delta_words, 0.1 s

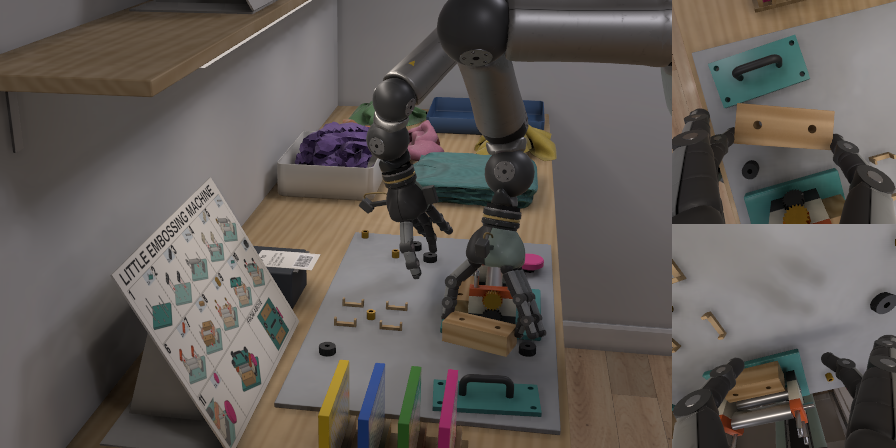R 160 684 1641, 30 95 -5, 36 -6 93, 89, tips 0 -56 145, 23 100 132, 0 51 146, -23 99 132. L 230 674 1361, -17 95 -28, -87 0 50, 101, tips 0 60 146, 23 -87 141, 0 -59 148, -23 -86 142. Base. Camera 765, 0 35 94, 100 1 0

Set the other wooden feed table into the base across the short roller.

R left 17 down 5 away 50 tipaway 2 cw 6 tipleft 3 close 15t500506500i500503497m500489500r500504496 L right 9 up 45 away 10 tipaway 1 cw 10 tipright 1 close 15t500471500i500500500m500545496r500500500 B500500500
